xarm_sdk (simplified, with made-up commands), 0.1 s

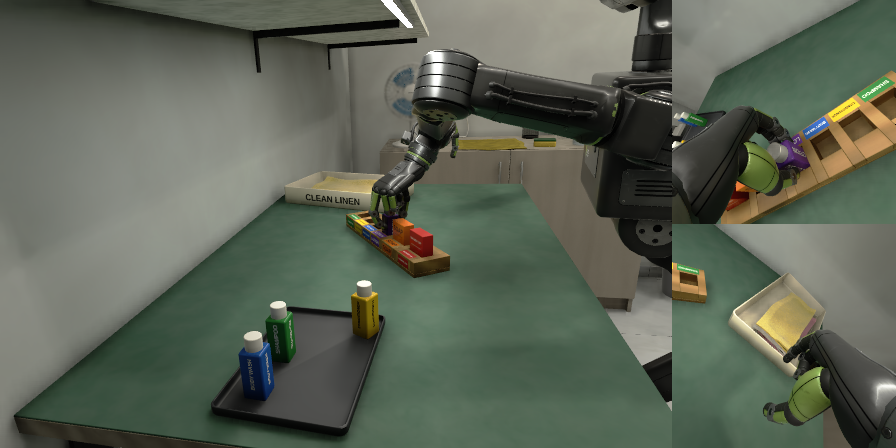R 443 -286 148, 1 0 -100, 100 1 1, 41, tips 15 8 124, 15 85 125, 6 44 75, -10 40 66, -21 39 59. L 491 73 58, 1 1 -100, -75 -66 -2, 27, tips 15 -23 124, 24 -65 125, 6 -65 126, -10 -42 56, -22 -42 51. Base. Camera 237 1017 382, 36 -88 -32, -93 -36 -5
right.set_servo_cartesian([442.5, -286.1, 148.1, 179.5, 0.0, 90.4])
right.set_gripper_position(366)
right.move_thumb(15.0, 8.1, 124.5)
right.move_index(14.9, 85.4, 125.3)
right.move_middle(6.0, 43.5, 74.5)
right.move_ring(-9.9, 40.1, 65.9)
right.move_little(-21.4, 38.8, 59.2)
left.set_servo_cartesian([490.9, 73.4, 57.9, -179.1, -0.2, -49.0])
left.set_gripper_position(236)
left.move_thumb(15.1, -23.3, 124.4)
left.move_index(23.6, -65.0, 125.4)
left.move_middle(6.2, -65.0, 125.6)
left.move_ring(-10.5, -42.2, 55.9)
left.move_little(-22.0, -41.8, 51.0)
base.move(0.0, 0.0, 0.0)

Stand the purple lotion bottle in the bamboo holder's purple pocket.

right.set_servo_cartesian([442.6, -285.9, 148.1, 179.5, 0.0, 90.4])
right.set_gripper_position(363)
right.move_thumb(14.9, 8.2, 124.5)
right.move_index(15.0, 85.1, 125.2)
right.move_middle(5.7, 43.5, 74.0)
right.move_ring(-9.9, 40.1, 65.5)
right.move_little(-21.1, 38.8, 59.2)
left.set_servo_cartesian([490.9, 73.5, 58.1, -179.1, -0.2, -49.0])
left.set_gripper_position(289)
left.move_thumb(15.1, -19.3, 124.4)
left.move_index(23.6, -69.0, 125.3)
left.move_middle(6.2, -68.9, 125.6)
left.move_ring(-10.7, -42.4, 55.7)
left.move_little(-21.3, -41.0, 51.7)
base.move(0.1, -0.2, 0.0)
